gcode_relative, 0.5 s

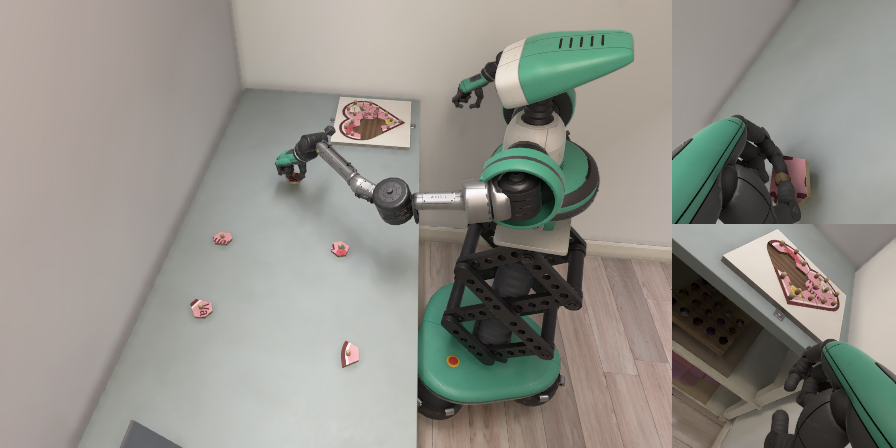R 280 -521 884, 0 0 -100, 95 30 0, 11, tips 18 29 106, 18 66 108, 6 43 74, -10 40 66, -21 39 60. L 716 57 865, 0 -2 -100, -97 26 0, 1, tips 18 -34 107, 19 -57 108, 6 -44 67, -10 -42 59, -22 -40 54. Base. Camera 116 1219 1942, 26 -66 -70, -93 -37 0

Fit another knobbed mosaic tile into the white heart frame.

T1 G91 G1 X0.0 Y0.0 Z0.0 A0.0 B0.0 C0.0 S11.0
T2 G91 G1 X0.0 Y0.0 Z0.0 A0.0 B0.0 C0.0 S0.0
M100 (base) -13.6 -30.2 -17.1
